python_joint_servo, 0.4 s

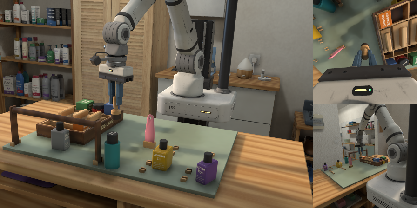R joints 14 28 100 0 52 2, 582 -130 151, 0 0 -100, -28 -96 -1, 19. Torso joints 527. Base. Camera 1525 320 440, -92 -30 -27, -32 95 5
arm.servo_j([0.246, 0.491, 1.741, 0.007, 0.906, 0.031])
arm.gripper.move(0.019)
torso.move(0.527)
base.move(0.000, 0.000, 0.000)

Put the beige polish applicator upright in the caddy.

arm.servo_j([0.449, 0.370, 1.913, 0.000, 0.864, -0.159])
arm.gripper.move(0.014)
